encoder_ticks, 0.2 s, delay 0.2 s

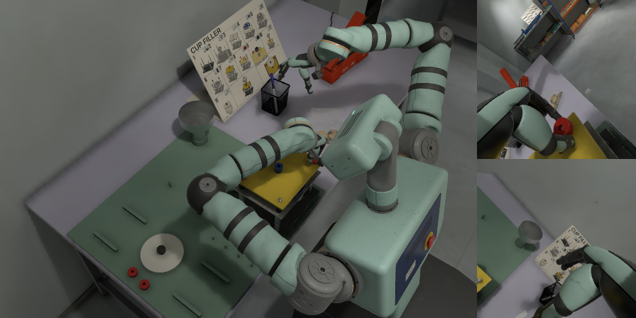R joints 150 93 -105 123 -111 89 -147, 474 -239 1096, 0 0 -100, 100 0 0, 81, tips 13 -10 103, 18 89 104, 3 90 105. L joints 112 27 -73 112 102 -63 40, 336 -157 942, 1 0 -100, 0 100 0, 15, tips 13 -19 105, 13 -56 106, 6 -38 53. Torso joints 150. Base. Camera -29 643 1993, 40 -49 -78, -78 -62 -1
3759,3101,857,3446,781,3066,379,81,13,-10,103,18,89,104,3,90,105,3324,2358,1220,3318,3213,1332,2505,15,13,-19,105,13,-56,106,6,-38,53,150,0,0,2048

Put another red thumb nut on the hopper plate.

3759,3101,858,3446,781,3066,379,81,13,-10,103,18,89,104,3,90,105,3320,2371,1220,3334,3211,1333,2508,26,13,-11,105,13,-67,105,6,-37,56,150,0,0,2048
